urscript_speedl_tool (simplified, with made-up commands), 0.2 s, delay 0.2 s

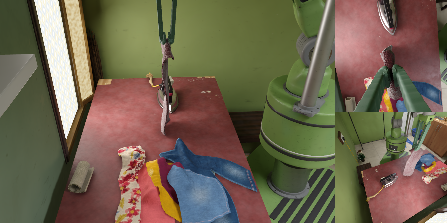R -7 427 1217, 0 100 0, 100 0 5, 3. Camera 1638, 0 54 84, 100 1 0

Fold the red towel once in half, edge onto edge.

speedl(in_tool([-0.004, -0.027, 0.079, 0.00, 0.00, 0.00]), a=5)
rq_move(254)
